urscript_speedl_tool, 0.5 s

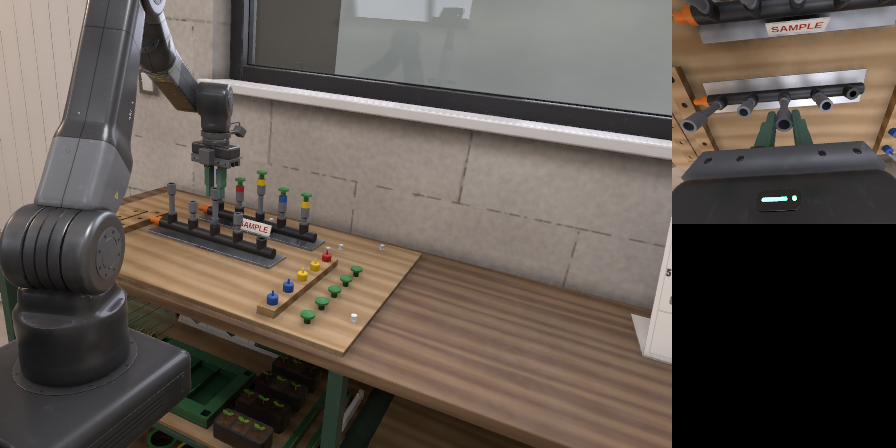R -266 354 1132, 0 100 -1, 91 -1 -41, 22. Base. Camera 508, 3 34 94, 100 -10 0

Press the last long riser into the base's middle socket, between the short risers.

speedl(in_tool([-0.003, 0.000, 0.054, 0.00, 0.00, 0.00]), a=5)
rq_move(255)
set_base([0.000, 0.000, 0.000])
